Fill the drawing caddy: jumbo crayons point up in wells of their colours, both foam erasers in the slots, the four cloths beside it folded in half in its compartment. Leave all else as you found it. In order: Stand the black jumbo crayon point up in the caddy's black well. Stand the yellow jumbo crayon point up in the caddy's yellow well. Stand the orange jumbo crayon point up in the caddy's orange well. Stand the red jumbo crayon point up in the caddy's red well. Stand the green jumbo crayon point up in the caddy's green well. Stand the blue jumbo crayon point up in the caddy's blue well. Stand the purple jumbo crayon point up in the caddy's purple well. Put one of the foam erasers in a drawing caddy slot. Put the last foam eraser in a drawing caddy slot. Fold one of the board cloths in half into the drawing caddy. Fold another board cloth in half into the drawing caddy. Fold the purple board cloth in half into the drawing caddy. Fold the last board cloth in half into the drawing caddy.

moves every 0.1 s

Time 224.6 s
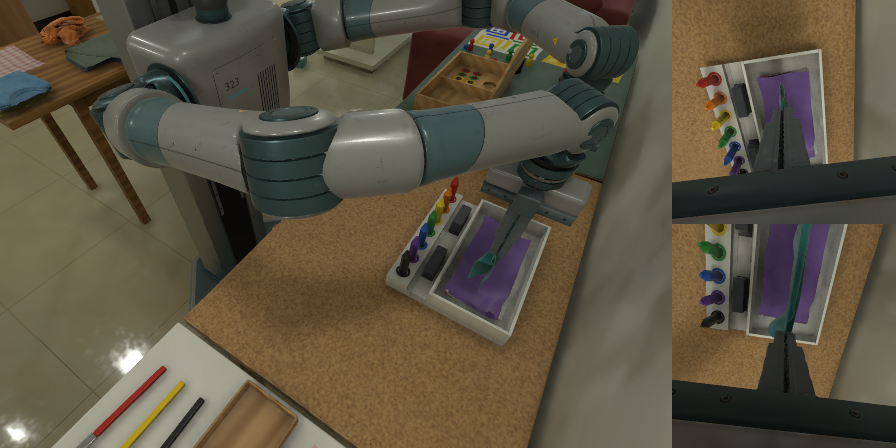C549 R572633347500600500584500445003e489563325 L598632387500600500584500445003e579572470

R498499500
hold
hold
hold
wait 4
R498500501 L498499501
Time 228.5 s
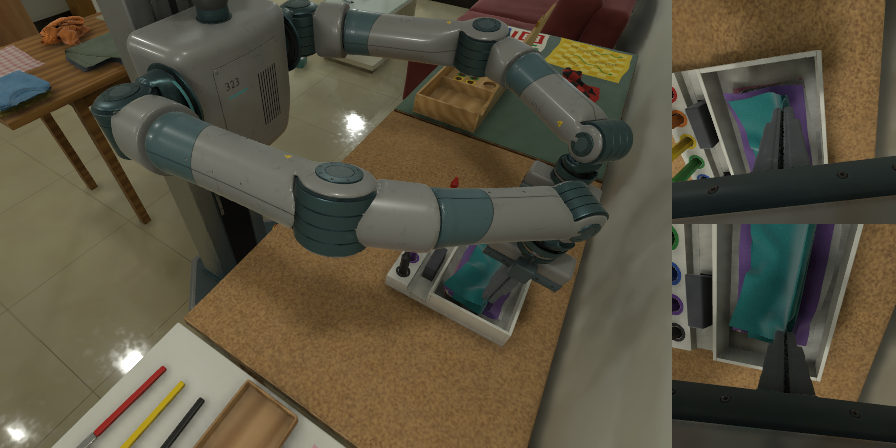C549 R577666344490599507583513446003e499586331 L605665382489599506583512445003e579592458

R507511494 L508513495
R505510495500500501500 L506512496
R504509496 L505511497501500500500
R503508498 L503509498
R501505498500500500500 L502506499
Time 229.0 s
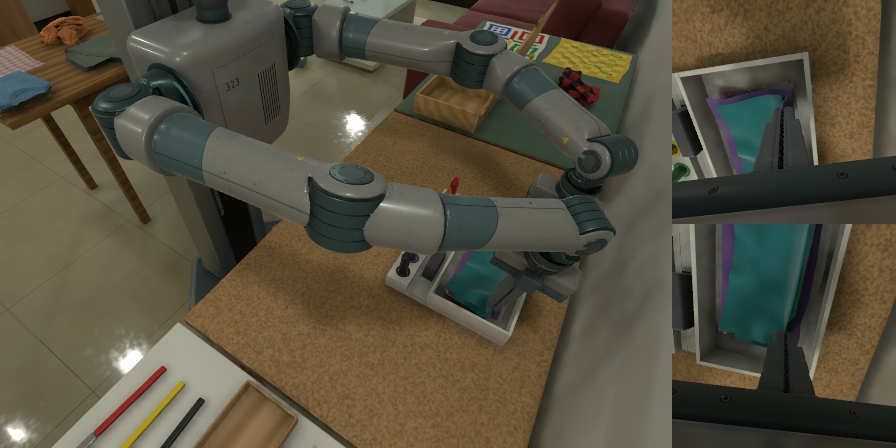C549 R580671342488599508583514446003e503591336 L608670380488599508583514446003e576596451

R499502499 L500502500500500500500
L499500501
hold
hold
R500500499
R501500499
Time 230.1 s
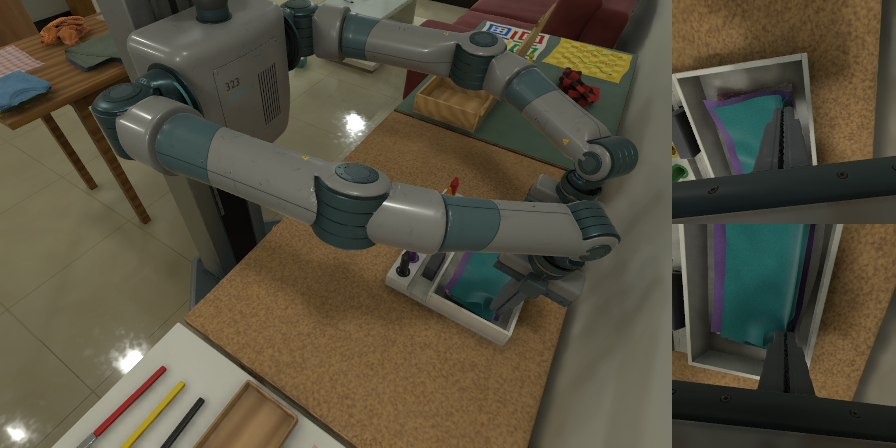C549 R582672341488599508583514446003e505593339 L608671380488599507583514446003e576596451

hold
hold
R498498500500500500514 L499498501500500500514
R499498500500500500512 L499498501500500500512
R499497500 L499497500
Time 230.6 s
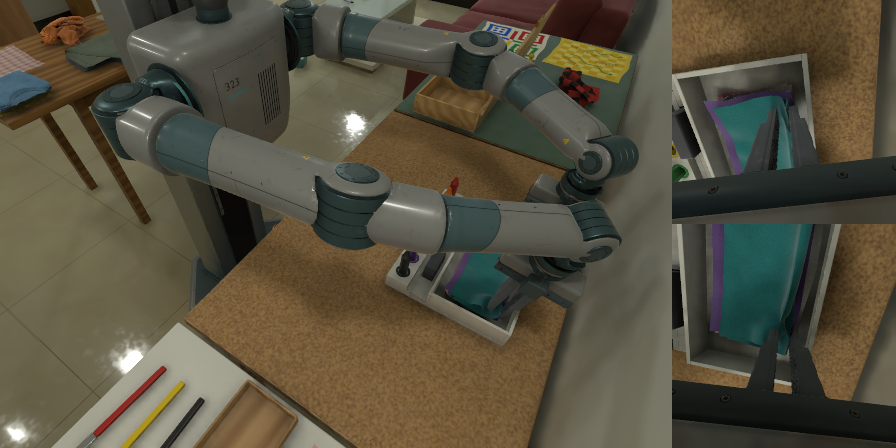C549 R582672341488599508583514446015e505593339 L608671380488599507583514446015e576596451

R499496501 L499496500
R498493501 L499493499
R499490500 L499490499
R500487500 L500487499
R501484499 L501484499
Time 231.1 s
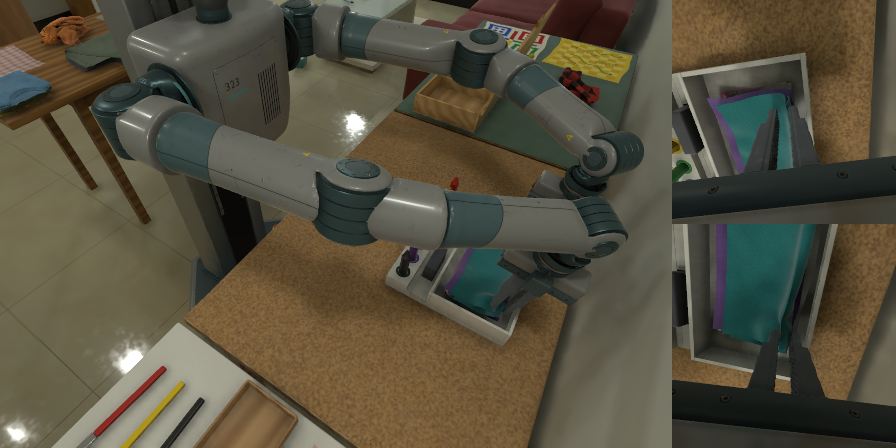C549 R583668340488599508583514446015e505592340 L609668380488599508583514446015e576595451

R501480499 L502479498
R501475498 L502475498500500499500
R501467498498500497500 L502468498498500497500
R501460498495500494500 L502462499496500493500
R500455498494500491500 L502456499494500491500
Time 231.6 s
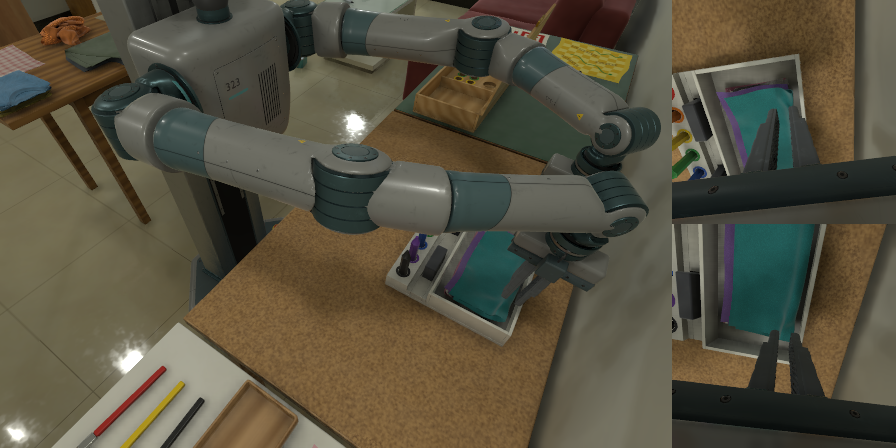C549 R584656339492600505583509445015e504585339 L610656379493600505583509445015e576589451

R500456499494500491500 L500457499494500491500e504473518
R500468499496500493500 L500469499496500494500
hold
hold
R499499500
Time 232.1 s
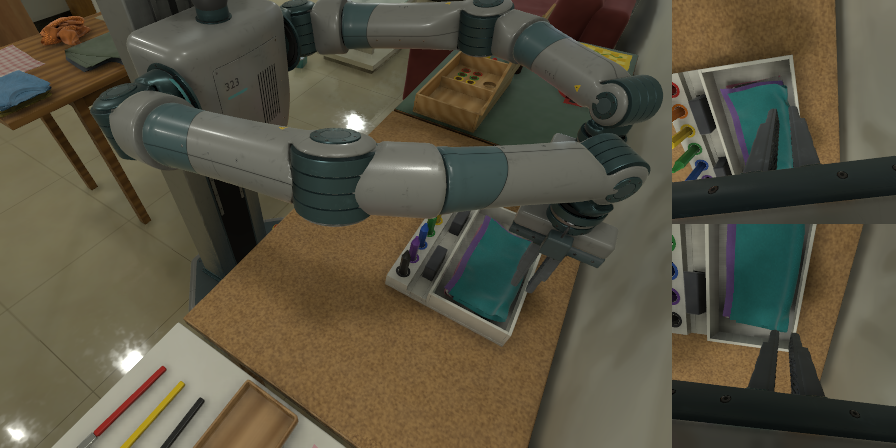C549 R585646339500600500584500445015e499576334 L611646379500600500583501445015e577581457

hold
hold
hold
hold
R497499499 L498499500
L497499500
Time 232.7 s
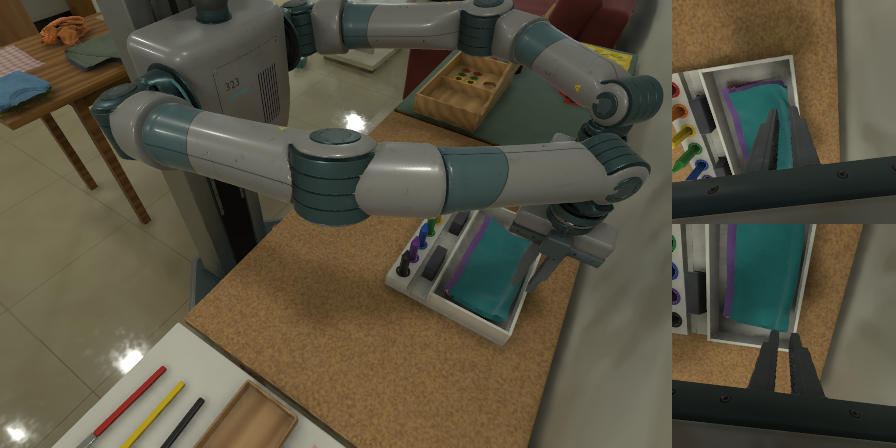C549 R585646339500600500584500445015e499576333 L611646379499600500583501445015e577581457

hold
hold
hold
hold
R491492502500500500516 L494491506500500500516
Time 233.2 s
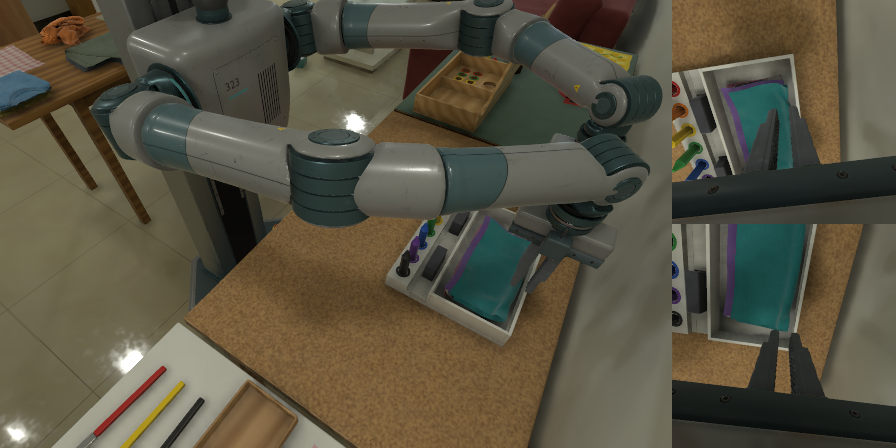C549 R584646339500600500584500445017e499576333 L610646379499600500583501445015e577581457

R482483504500500500540 L487483511500500500540
R470471506500500500530 L479472518500500499540
R460465508500499500517 L472466524500500499528
R451468509500498500500 L465468529
R445475510500496500509e460475469 L461475533500500501509
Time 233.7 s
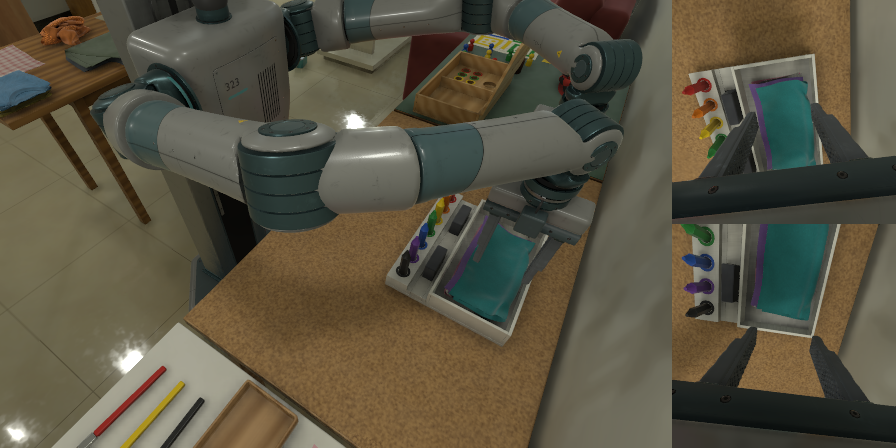C549 R570635341501600499584499446081e488566323 L600635387501600500583499445081e579574468

R442483510501494501500e459479470 L458483535
R440489511501492501509 L457488536500500501509
R439491511501491501500 L456491536
R438492512501491501509 L455492537500500501509e501492535
R438492511501492501500 L455492537
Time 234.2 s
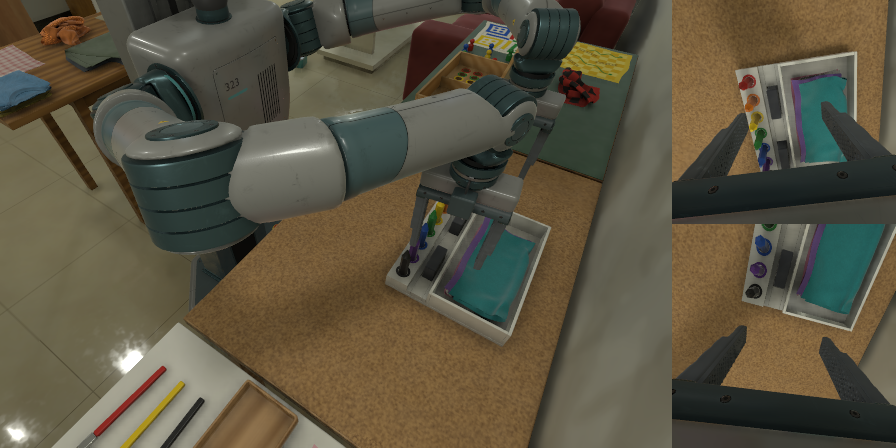C549 R545630346501600500590499457099e469558310 L582630402501600499583499445099e581570486

R438492511501492501509 L455492537501500501509
R439492511500492501500 L455492537
R439492512500491501509 L455492537501500501509
R439492512500491501500 L455492537
R440492512501492502507 L455492537501500502508e497494525
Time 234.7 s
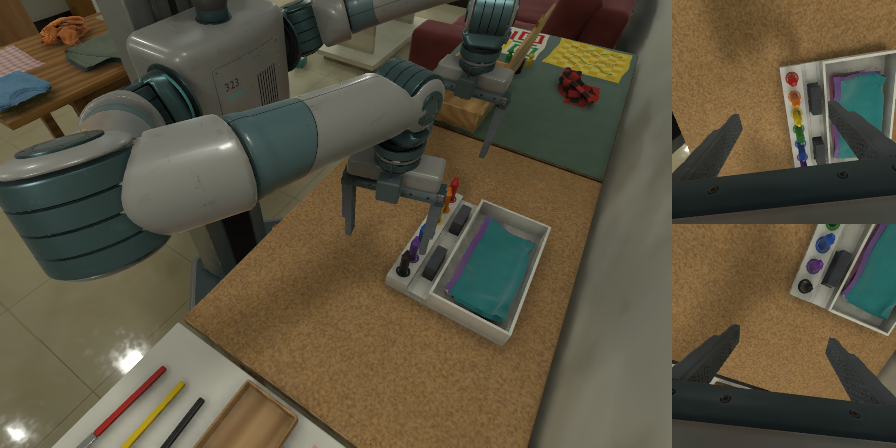C549 R520627350501600499595499468124e451555302 L563627417501600500583499445125e580567499

R443493510501493502500 L458493535e496492523
R448494509501493502504 L462493532501500501503
R457495508500494501500 L469495526
R468495506500495501500 L476496519
R480497504 L485497511
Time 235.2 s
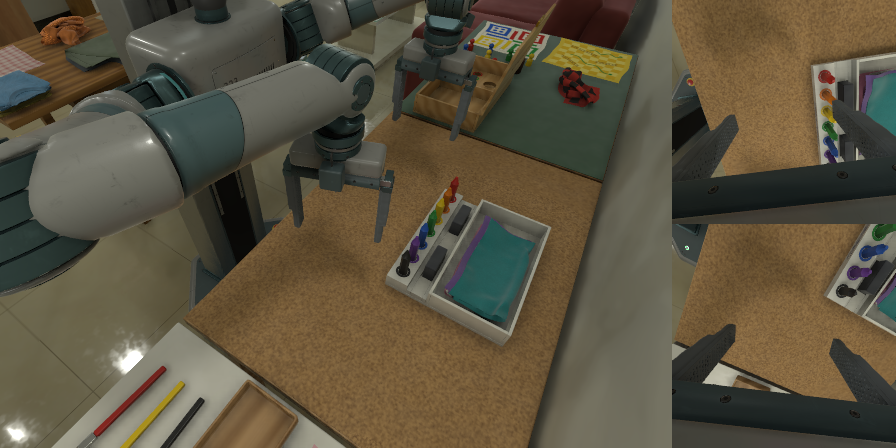C549 R501625353500600500597499476128e438554297 L549625429501600500583499445128e578564508

hold
hold
hold
hold
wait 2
R500500501
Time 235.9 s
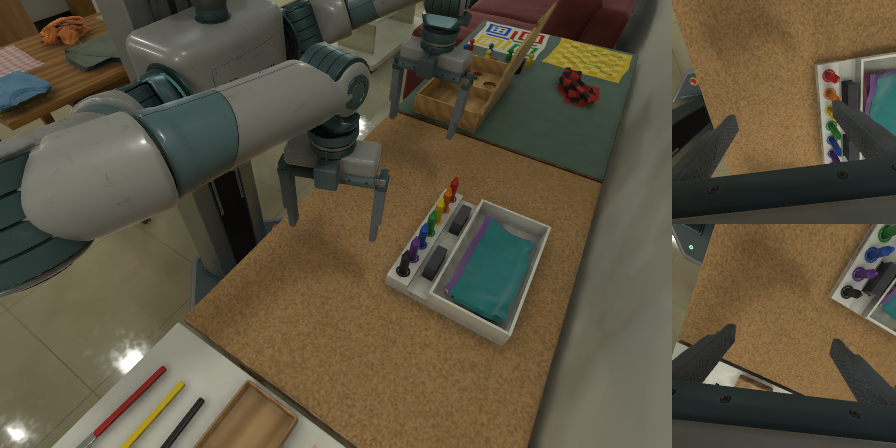C549 R499625353500600500597500477128e437554297 L548625429500600500583500445128e578564508

hold
hold
hold
hold
hold
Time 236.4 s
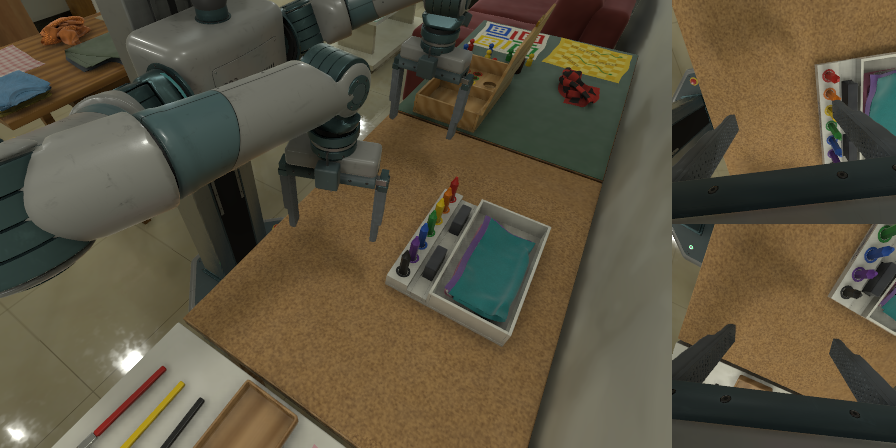C549 R500625353500600500597500477128e437554297 L548625429500600500583500445128e578564508

hold
hold
hold
hold
hold
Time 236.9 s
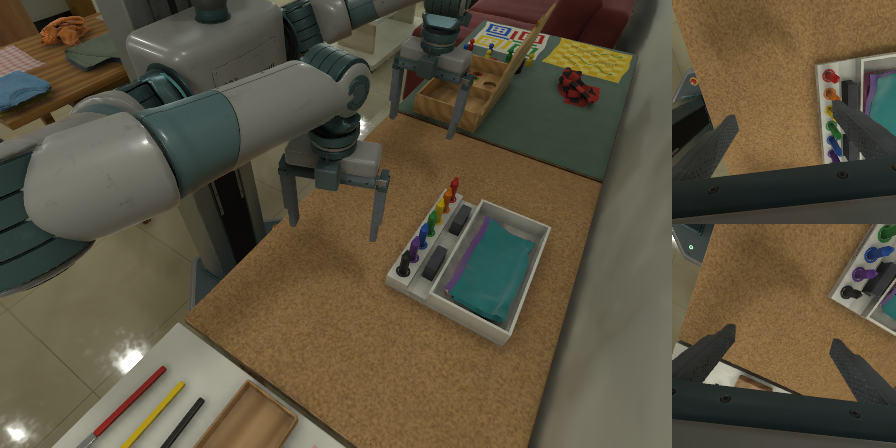C549 R500625353500600500597500477128e437554297 L548625429500600500583500445128e578564508

done
